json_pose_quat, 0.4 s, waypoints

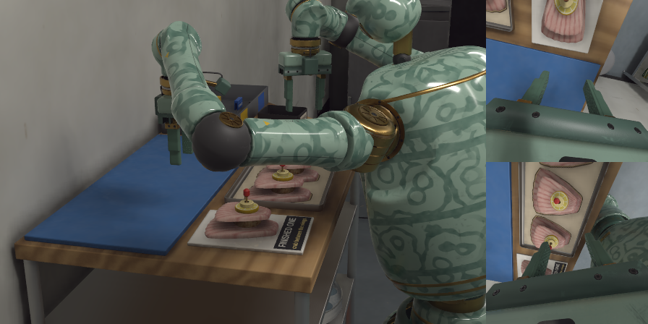R 379 1 194, -1 3 -100, -67 -74 -2, 60. L 449 366 170, 0 -1 -100, -31 95 -1, 60. Base. Camera -384 1405 601, 52 -79 -32, -84 -55 -1
{"right": {"position": [0.379, 0.001, 0.194], "rotation": [0.013, -0.932, 0.362, 0.009], "gripper": 0.060}, "left": {"position": [0.449, 0.366, 0.170], "rotation": [0.001, 0.157, -0.988, 0.003], "gripper": 0.060}, "base": [0.000, 0.000, 0.000]}

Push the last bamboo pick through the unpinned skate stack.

{"right": {"position": [0.379, -0.033, 0.216], "rotation": [0.009, -0.932, 0.362, 0.009]}, "left": {"position": [0.449, 0.375, 0.175], "rotation": [0.000, 0.157, -0.988, 0.000]}}
